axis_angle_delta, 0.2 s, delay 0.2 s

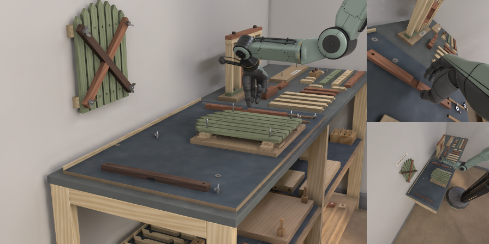R 588 -228 66, -1 0 -100, -5 -100 0, 37, tips 19 28 149, 31 83 150, 8 84 150, -13 48 80. Base. Camera -33 1626 580, 43 -86 -29, -90 -44 -2

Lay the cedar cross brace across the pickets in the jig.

position: 0.1 -0.3 -0.1; rotation: -0.23 -0.16 0.96 0.3; gripper: 3.7; thumb: 0.0 0.0 0.0; middle: 0.0 -0.1 -0.1; ring: 0.0 0.0 -0.1
